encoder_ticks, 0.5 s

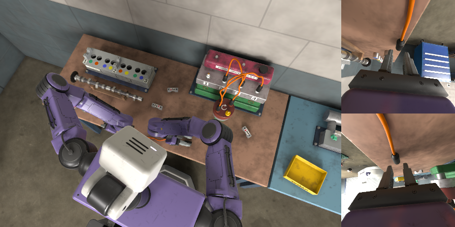R joints 83 -19 47 79 51 115 -40, 349 -22 45, 15 -69 -71, 98 22 0, 29. L joints 92 58 28 126 13 108 -34, 255 414 43, -7 70 -71, -100 -9 1, 29. Torso joints 829. Base. Camera 102 -110 1206, 28 19 -94, 43 -90 -5
2992,1832,2582,2947,2629,3356,1596,29,3098,2708,2365,3478,2192,3279,1664,29,829,0,0,2048

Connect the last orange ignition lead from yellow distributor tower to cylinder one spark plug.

2918,1847,2594,2899,2543,3385,1569,29,3031,2680,2394,3428,2198,3246,1694,29,831,0,0,2048
